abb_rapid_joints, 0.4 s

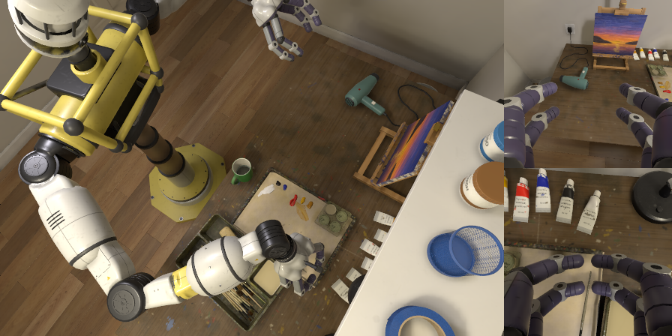R joints 75 33 -69 82 56 -87 141, 946 -328 858, 41 -8 -91, -14 -99 2, 12, tips 29 -19 211, 29 19 210, -29 19 211, -29 -19 210. L joints 68 80 -44 138 -113 74 -41, 658 459 1124, 78 -11 -61, -14 -99 0, 130, tips 29 78 235, 29 -78 235, -29 -78 235, -29 77 234. Torso joints 566. Camera 891 -404 2075, -22 29 -93, 93 36 -11
T_ROB_R: MoveAbsJ [75.5,33.2,-68.9,82.0,55.6,-86.6,141.4], vmax, fine, tool0;
T_ROB_R: g_MoveTo 12.3;
T_ROB_R: Set_thumb [29.5,-19.3,210.8];
T_ROB_R: Set_index [29.5,18.7,210.4];
T_ROB_R: Set_middle [-29.5,19.0,210.6];
T_ROB_R: Set_ring [-29.5,-19.1,210.4];
T_ROB_L: MoveAbsJ [68.1,80.3,-43.7,137.5,-113.2,74.1,-40.7], vmax, fine, tool0;
T_ROB_L: g_MoveTo 129.7;
T_ROB_L: Set_thumb [29.5,77.6,234.5];
T_ROB_L: Set_index [29.5,-77.7,234.7];
T_ROB_L: Set_middle [-29.5,-77.6,234.7];
T_ROB_L: Set_ring [-29.5,77.2,234.4];
Set_torso [565.6];

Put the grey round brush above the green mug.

T_ROB_R: MoveAbsJ [75.5,32.3,-68.9,79.5,56.1,-86.3,140.0], vmax, fine, tool0;
T_ROB_R: g_MoveTo 12.0;
T_ROB_R: Set_thumb [29.5,-19.2,210.8];
T_ROB_R: Set_index [29.5,19.0,211.0];
T_ROB_R: Set_middle [-29.5,19.0,211.0];
T_ROB_R: Set_ring [-29.5,-18.9,211.1];
T_ROB_L: g_MoveTo 129.8;
T_ROB_L: Set_thumb [29.5,77.7,234.5];
T_ROB_L: Set_index [29.5,-77.5,235.0];
T_ROB_L: Set_middle [-29.5,-78.3,234.7];
T_ROB_L: Set_ring [-29.5,77.6,234.4];
